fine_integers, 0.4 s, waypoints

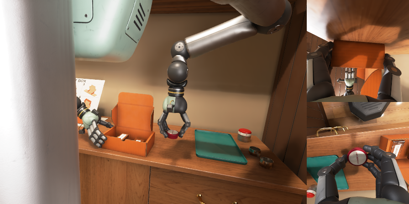R 356 -227 114, 0 0 -100, 17 99 0, 44, tips 0 -32 145, 23 21 147, 0 29 146, -23 15 147. L 440 61 38, -13 -81 -57, 99 -16 0, 122, tips 0 75 145, 23 -65 147, 0 -65 147, -23 -66 146. Base. Camera -232 -190 354, 98 7 -21, 9 -99 6
35634,-22714,11399,-2650,-31295,37,4360,0,-3203,14482,2303,2136,14658,0,2927,14617,-2303,1548,14666,43990,6070,3772,17839,15252,-9371,12242,0,7466,14494,2303,-6547,14683,0,-6547,14665,-2303,-6563,14617,0,0,0

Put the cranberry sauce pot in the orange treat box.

35944,-11175,11136,-2745,-31201,508,2856,0,-2649,14376,2303,1719,14553,0,2584,14587,-2303,1331,14614,43967,6109,3668,17843,15231,-9357,10731,0,4897,15181,2303,-4620,14985,0,-5002,14972,-2303,-5571,14813,8,-7,-1
